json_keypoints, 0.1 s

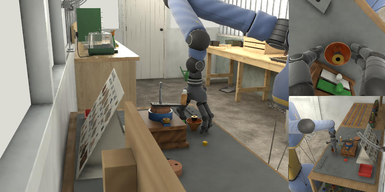R 613 -129 35, -1 1 -100, -42 91 1, 82, tips 0 -52 177, 15 53 179, -15 53 178. Base. Camera 1203 888 487, -33 -91 -27, -94 34 -1
{"arm": {"points": [614.1, -130.1, 154.8, 634.5, -175.9, 34.4, 591.6, -83.0, 35.3], "thumb": [0.0, -52.3, 176.5], "index": [15.2, 52.5, 178.7], "middle": [-15.2, 52.6, 178.4]}, "base": [0.0, 0.0, 0.000]}

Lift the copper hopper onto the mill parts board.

{"arm": {"points": [614.0, -129.5, 169.2, 634.9, -176.4, 49.0, 591.4, -82.3, 49.4], "thumb": [0.0, -53.3, 176.5], "index": [15.2, 52.8, 178.8], "middle": [-15.2, 53.1, 178.6]}}
